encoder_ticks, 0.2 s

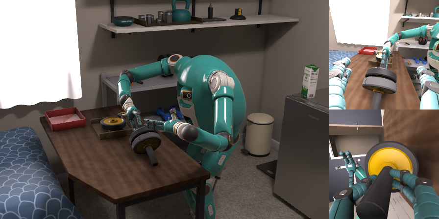R joints 85 47 -75 100 -48 16 -61, 479 121 132, 5 95 -30, -3 -30 -95, 23, tips 0 -21 145, 12 19 145, -12 20 146. L joints 39 44 31 85 -57 104 -149, 459 324 241, 10 -99 -8, -100 -10 1, 126, tips 0 75 145, 12 -74 147, -12 -74 147. Torso joints 424. Base. Camera 1175 1773 893, -43 -84 -35, -89 45 1
3017,2583,1199,3191,1502,2233,1355,23,0,-21,145,12,19,145,-12,20,146,2488,2554,2399,3017,1400,3230,357,126,0,75,145,12,-74,147,-12,-74,147,424,0,0,2048

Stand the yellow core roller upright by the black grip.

3182,2625,1089,3219,1496,2244,1484,8,0,3,134,12,2,139,-12,2,139,2487,2554,2399,3017,1399,3230,357,115,0,63,145,12,-62,147,-12,-62,147,424,0,0,2048
